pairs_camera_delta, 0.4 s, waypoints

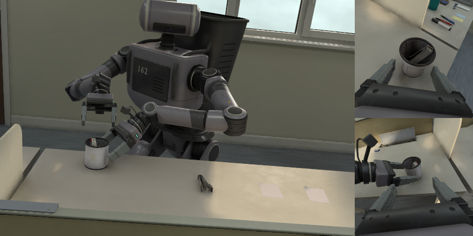R -282 13 1427, 8 74 -67, -99 -4 -16, 94. L -241 112 1340, -72 63 -28, -57 -31 76, 94. Camera 612, 10 -94 -33

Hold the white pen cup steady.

R: position x=+0 y=+0 z=+0 rotation rx=-0.5 ry=-0.2 rz=+0.5 | L: position x=-22 y=+14 z=-11 rotation rx=+0.0 ry=-0.1 rz=+0.1
